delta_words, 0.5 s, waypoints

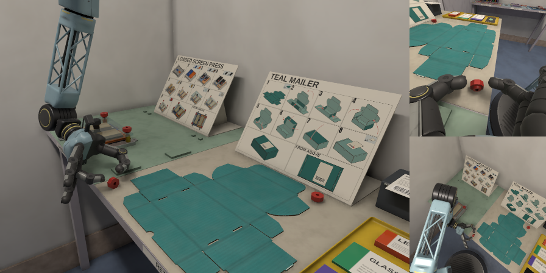R -245 397 719, 72 40 -57, -62 -2 -79, 40, tips 0 -33 157, 30 122 159, 0 31 160, -30 123 159. Base. Camera 435, 0 37 93, 100 -1 0

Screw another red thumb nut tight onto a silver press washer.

R right 1 up 8 near 1 tipaway 21 ccw 1 tipleft 28 open 1t500500500i500502498m500500500r500502498 B500500500
